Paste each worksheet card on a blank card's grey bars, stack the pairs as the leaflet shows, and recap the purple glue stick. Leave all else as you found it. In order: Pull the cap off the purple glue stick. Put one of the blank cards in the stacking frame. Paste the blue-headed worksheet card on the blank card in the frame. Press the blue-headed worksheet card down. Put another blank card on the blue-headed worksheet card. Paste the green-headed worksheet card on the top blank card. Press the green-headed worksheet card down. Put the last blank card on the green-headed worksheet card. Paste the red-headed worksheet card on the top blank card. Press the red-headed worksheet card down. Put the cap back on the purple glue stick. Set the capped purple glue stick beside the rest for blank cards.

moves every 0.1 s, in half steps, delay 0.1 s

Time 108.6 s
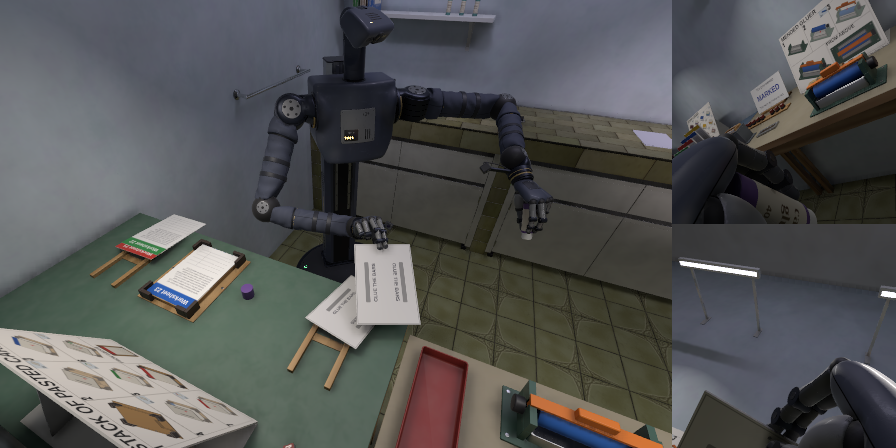C538 R535643408523507403502400493000t515540624i523553626m506551626r490543556l478542551e444655469 L641643429505590457490544589023t514472624i524435625m506434625r490457556l478458551e657596548

R496478499504464499500e448456478
R498480499504464499500
R498480499504468499500
R498484499504474499500
R498490499503482499500
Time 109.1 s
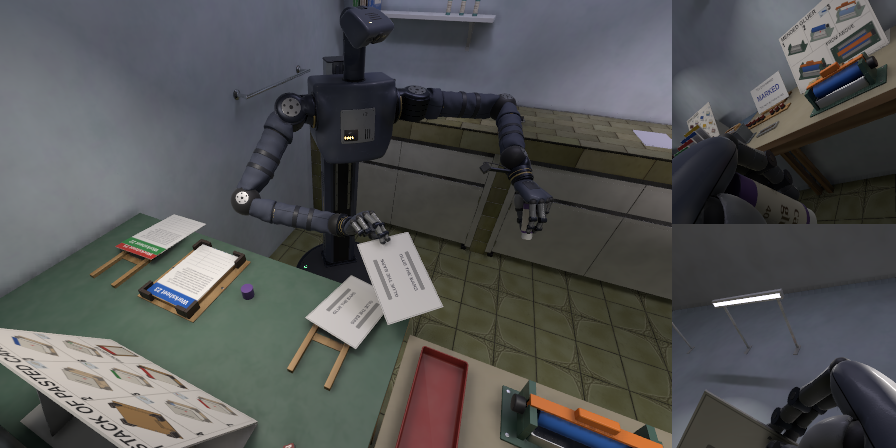C538 R535638408553511416505401490000t515540624i523553626m506551626r490543556l478542551e430644464 L641643429505590457490544589023t514472624i524435625m506434625r490457556l478458551e657596548

hold
R500498500500498500500
Rt501518493
hold
hold
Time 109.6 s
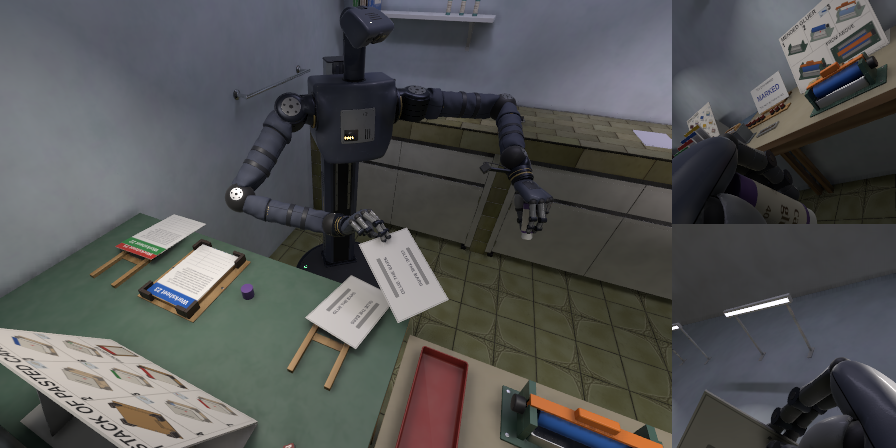C538 R536636408559512420505401489000t515540624i523553626m506552626r490543556l478542551e428642463 L641643429505590457490544589023t514472624i524435625m506434625r490457556l478458551e657596548

B501500495
Lt502486497 B502500486
B503500474
R496500499 L497500497 B505500463
B506500454
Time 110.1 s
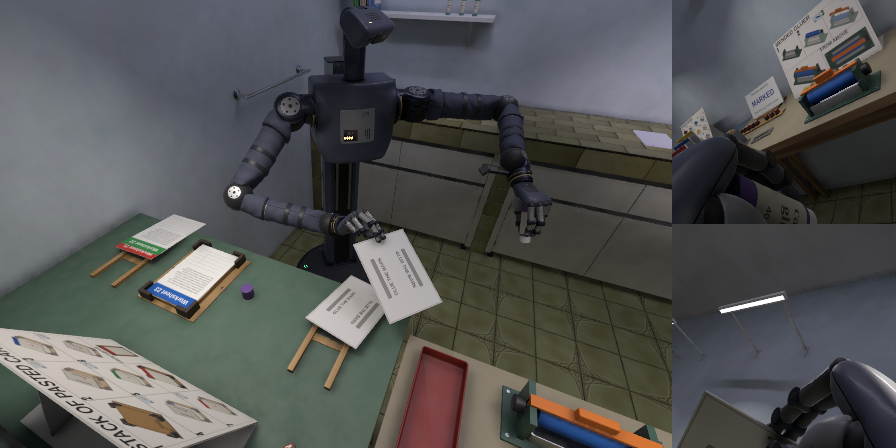C538 R531636407556512418505401489000t515540624i523553626m506552626r490543556l478542551e425642466 L637643423503590456493544590023t514472624i524435625m506434625r490457556l478458551e657596542

L497500497t501488496m500505498 B507500446
R498500499 Lt501488497i499506498 B508500438
Lt501489497 B510499432
Rt500517493m499489494 L498498499t502488497 B510499427
L496498499t502486496i499507498 B510499423
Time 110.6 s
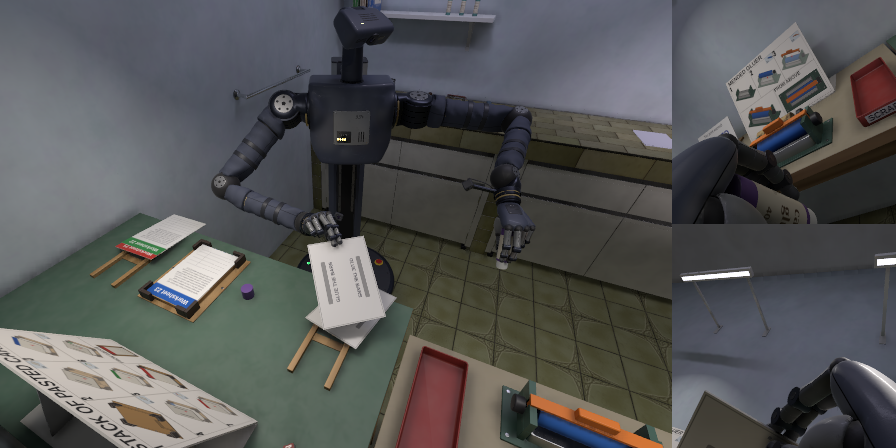C538 R500636403538512408502401488000t515540624i523553626m506552626r490543556l478542551e409642483 L608643396494590457512544589023t515472624i524435625m506434625r490457556l478458551e653596508

Lm500506498 B511499421
R499498504 Lt501485496 B511499420
B511499421
B511499422
B510499426
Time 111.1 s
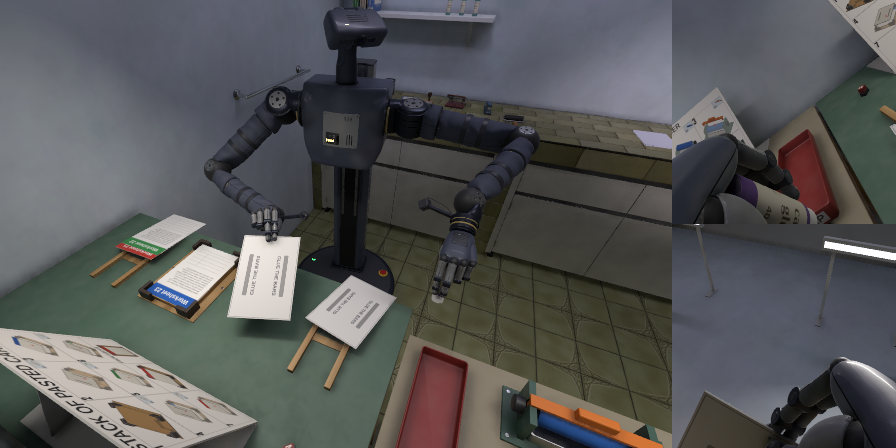C538 R459636408509512401499401488000t515540624i523553626m507551626r490543556l478542551e395641512 L559643370481590461538544582023t515472624i524435625m506434625r490457556l478458551e635596464

R500500500 B509499431
B509499437
B508499444
L502500501 B506500452
B505500461
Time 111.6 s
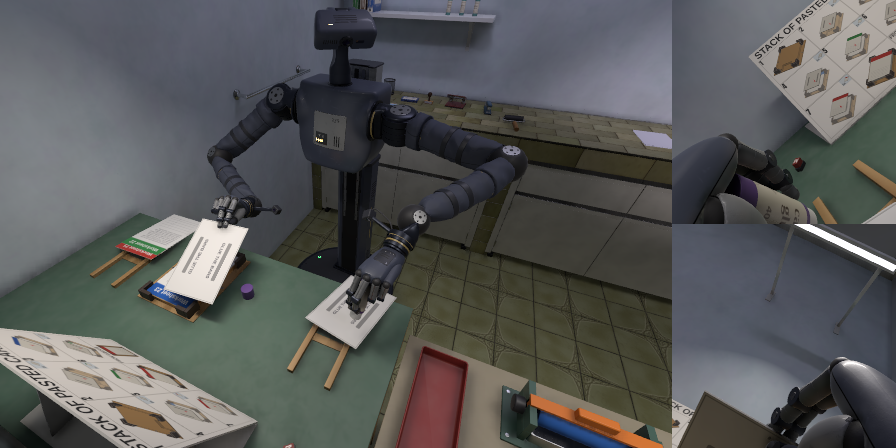C538 R426636422484512402496401488000t515540624i523553626m507551626r490543556l478542551e390642538 L514643360472590466557544570023t515472624i524435625m506434625r490457556l478458551e610596431

R504498501 B504500471
L504500501 B503500482
R503500499 L504500499 B501500492
R503498499
hold
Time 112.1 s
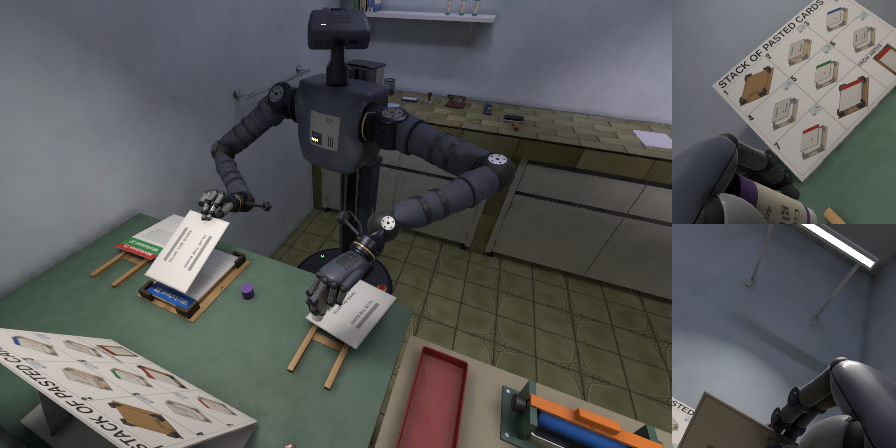C538 R414636429475512404494401489000t515540624i523553626m507551626r490543556l478542551e390642548 L496643359469590469564544564023t515472624i524435625m506434625r490457556l478458551e599596421

L502498501
hold
hold
R500500500
hold
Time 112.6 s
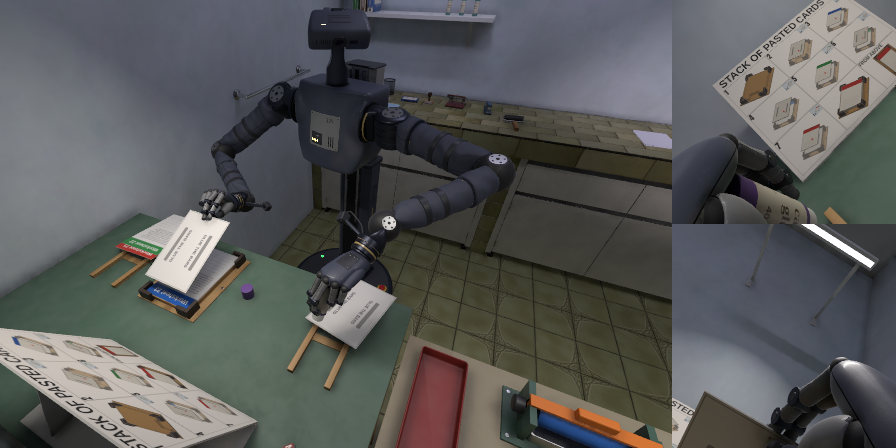C538 R415636429475512404495401489000t515540624i523553626m507551626r490543556l478542551e390642548 L497643359469590469563544564023t515472624i524435625m506434625r490457556l478458551e600596421

hold
R498506499498498506500
R497512501494496511500
R497518501492494516500
R497524501492492518500
R496530499494494517500
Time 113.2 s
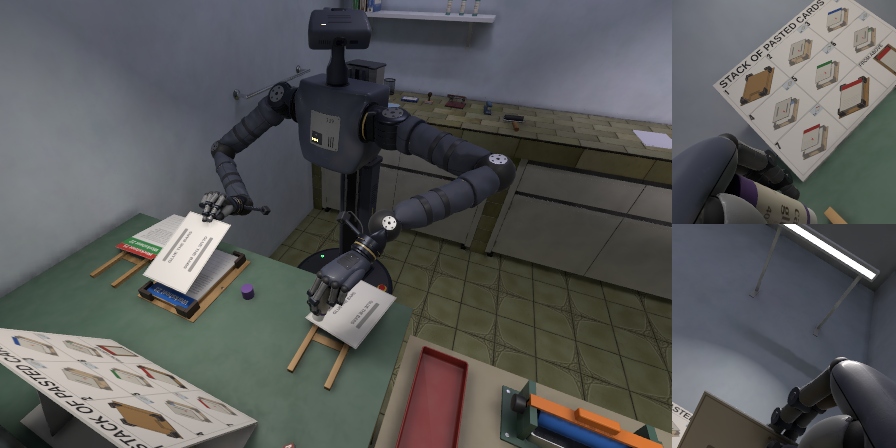C538 R414638429477507403502400492000t515540624i523553626m507551626r490543556l478542551e390641547 L497643359469590469563544564023t515472624i524435625m506434625r490457556l478458551e600596421

R498534499496496511500
R500536500498498506500
R499534502499498504500t500516494i499492496m498488493
R500526500
R502520501497500501500
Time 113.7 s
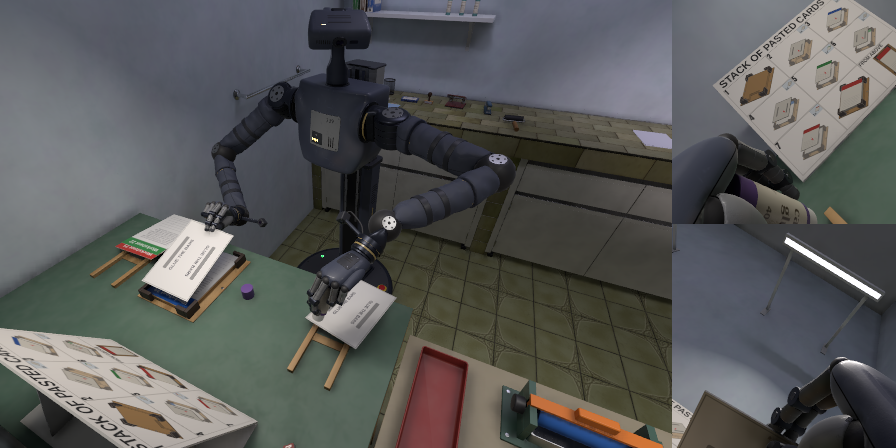C538 R414647429480502402512401496000t515540624i523553626m505551626r490543556l478542551e391643546 L497643359469590469563544564023t515472624i524435625m506434625r490457556l478458551e600596421

R502518501m503492495
R502518501497500501500
R506516500496500501500
R509514499496500501500t499516494i498492497m501490494
R507508498
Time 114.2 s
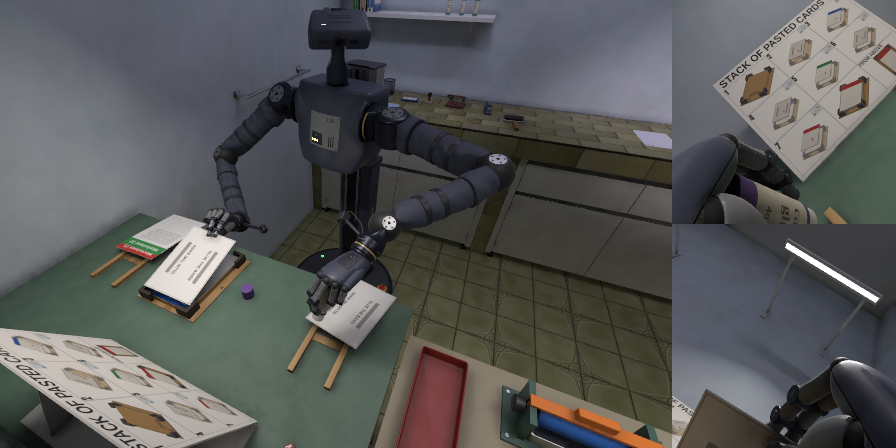C538 R415652429480499402513401498000t515540624i524553625m505551625r490543556l478542551e393645544 L497643359469590469563544564023t515472624i524435625m506434625r490457556l478458551e600596421

R503504499
R502510501497502497500
R501518503492504491500
R501520503489504488500
R499518502491504489500
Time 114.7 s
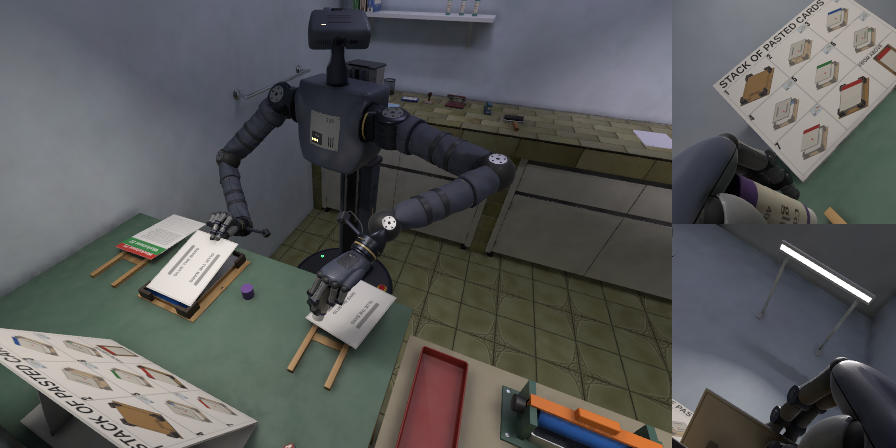C538 R416655429479496402510401501000t515540624i524553625m506551625r490543556l478542551e396648542 L497643359469590469563544564023t515472624i524435625m506434625r490457556l478458551e600596421

R497514501503502491500
R496510499518500491500 Lt502485496
R494510498522500491500
R496508499522500491500
R498506499515500494500
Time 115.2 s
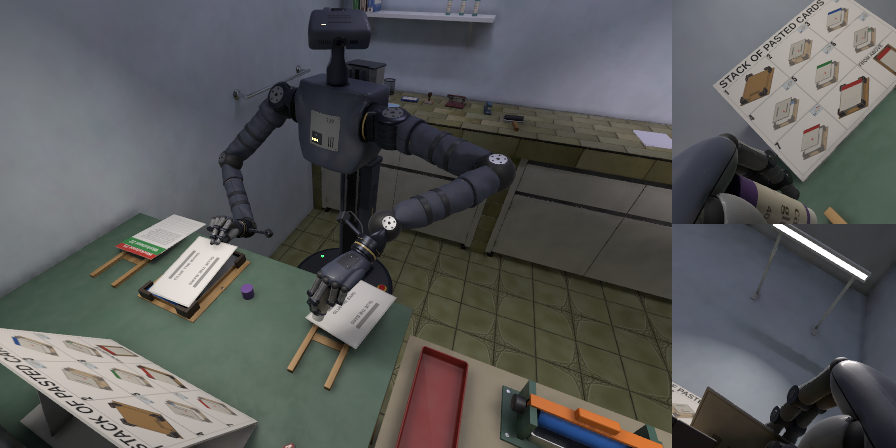C538 R415659428477505403500400495000t515540624i524553625m506551625r490543556l478542551e397649543 L497643359469590469563544564023t515472624i524435625m506434625r490457556l478458551e600596421

hold
hold
hold
R501480503
R501462504
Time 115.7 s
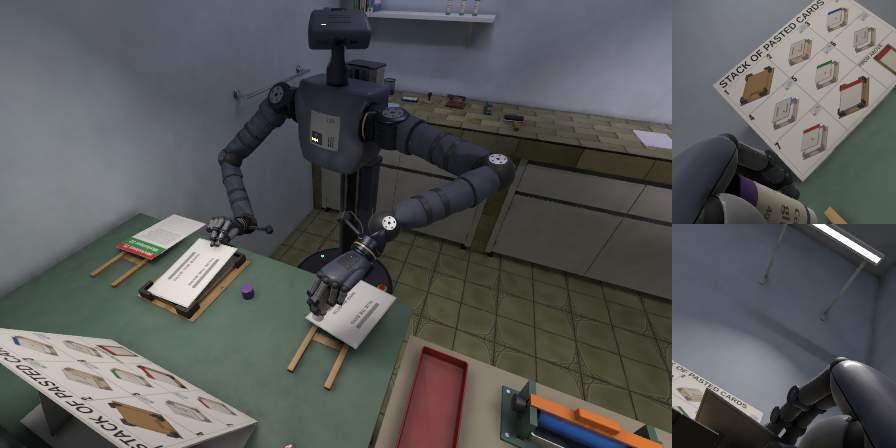C538 R415660428477512403498401489000t515540624i524553625m506551625r490543556l478542551e397649545 L497643359469590469563544564023t515472624i524435625m506434625r490457556l478458551e600596421

R501458504
R503464505
R501478503
hold
R500498500
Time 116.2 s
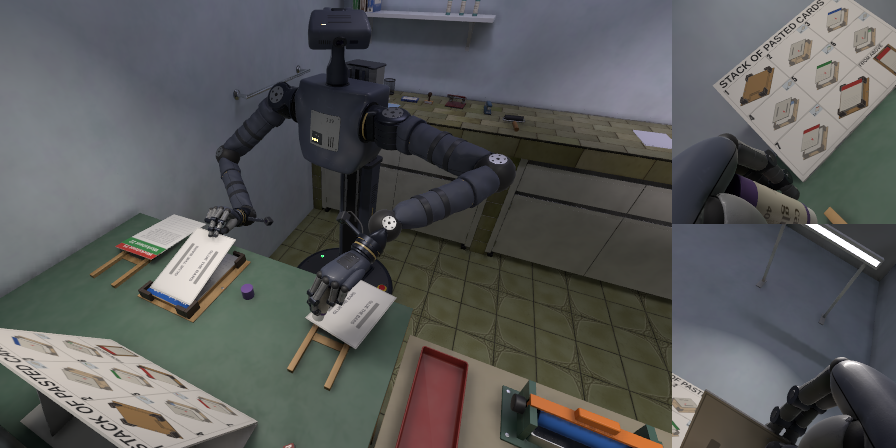C538 R415652429477512403498401488000t515540624i524553625m506551625r490543556l478542551e394646547 L497643359469590469563544564023t515472624i524435625m506434625r490457556l478458551e600596421

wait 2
R499506502497500501500e498498493
R499514502494500504500
R500518500494500506500
R500520500494498506500
R498520499494498506500
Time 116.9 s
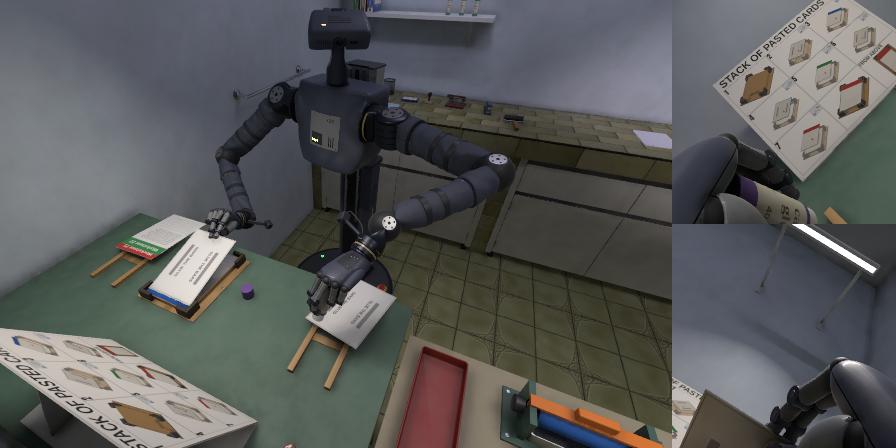C538 R415654429477508403501400492000t515540624i524553625m506551625r490543556l478542551e394647546 L497643359469590469563544564023t515472624i524435625m506434625r490457556l478458551e600596421

R498518499496500507500
R501516498501500503500
R499512497507500498500
R499512497510500495500
R498510499510500495500
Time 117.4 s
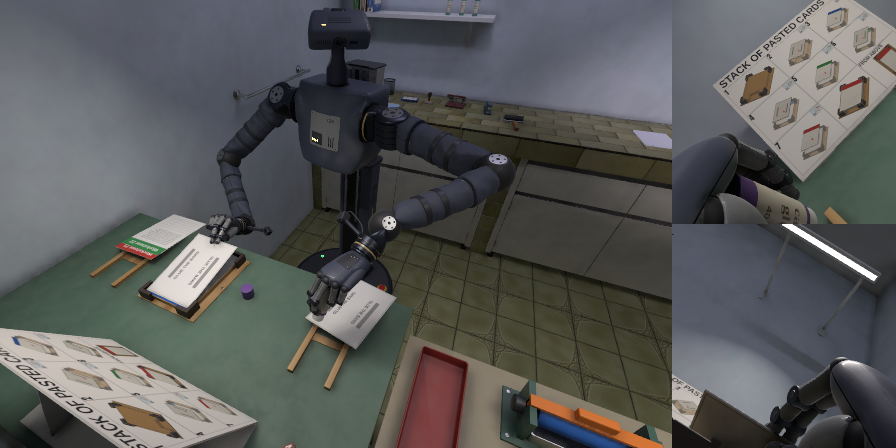C538 R415659429478507403504400492000t515540624i524553625m506551625r490543556l478542551e396648544 L497643359469590469563544564023t515472624i524435625m506434625r490457556l478458551e600596421

R498506499
R498502499
hold
hold
R499500497512502496500t499509497i499496499m499495498
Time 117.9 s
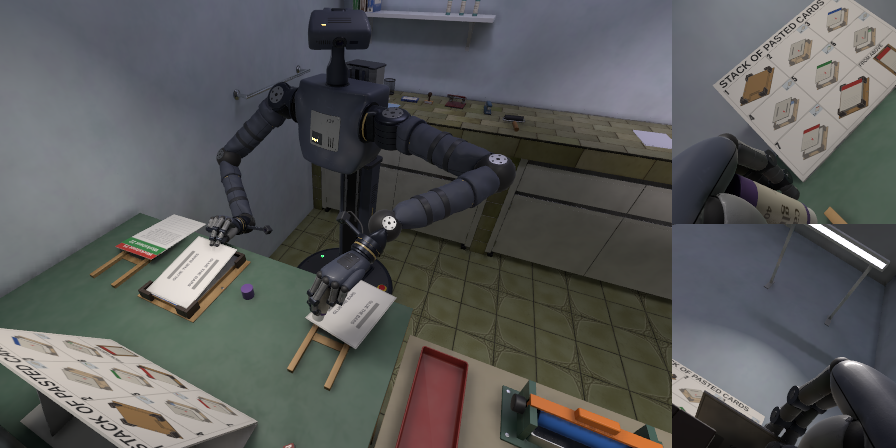C538 R414660428478511403502401488000t515540624i524552625m506551625r490543556l478542551e395648545 L497643359469590469563544564023t515472624i524435625m506434625r490457556l478458551e600596421

R497500495524502491500t500501500i500499500m500499500
R497500495529502491500t500499500i500502500m500502500
R496500492529504491500t500498500i500503500m500503500
R497502490529504491500t500497500i500505500m500504500
R499502491529502491500t500494499i500506500m500508500r500499502l500499501
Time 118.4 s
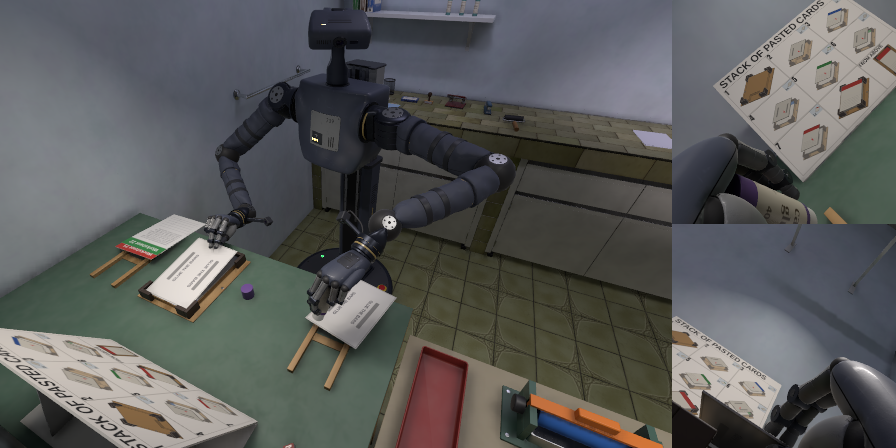C538 R414661427477534409493406467002t515537625i524554625m506553625r490543556l478542551e393646549 L497643359469590469563544564023t515472624i524435625m506434625r490457556l478458551e600596421

R500500494529502491500i500505500r500496503l500500503
R499500497526502492500r500499505l500499504 L497498503
R504502508516502495500t500499500i500502500r500499503 L480498508501498498500
R507500517r500501505l501498505e493490508 L459498516503496497500
R507502523r500499505l501498503 L435496524504494495500
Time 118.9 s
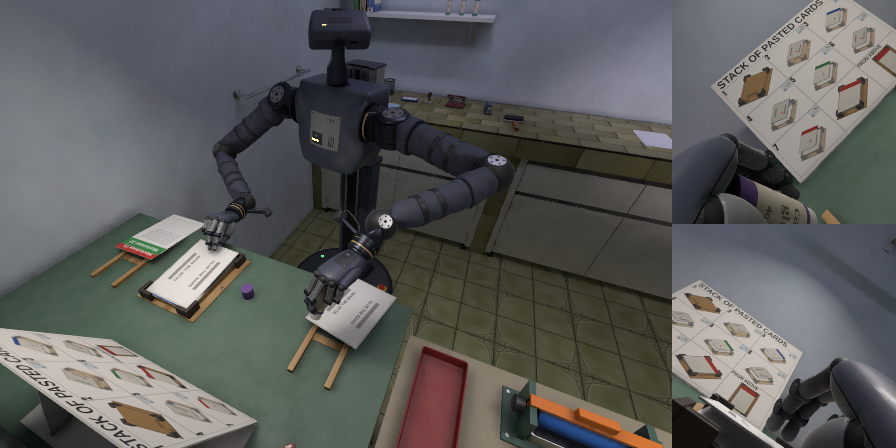C538 R414662427479553418487415449014t515531624i524560625m506561625r490541560l478541555e391643549 L494643360470590469563543565023t515472624i524435625m506434625r490457556l478458551e599596421

R507502523l501499503 L416492531506492496500
R506506521r500500502 L406492536506492496500
R506508519t500496500i500505500m500505500r500500501l500500501 L401492536506492494500
R509500529r500500501 L401494536506492494500e399502455
R511490544497504501500t500497500i500504500m500504500 L401492536506490494500e391498461
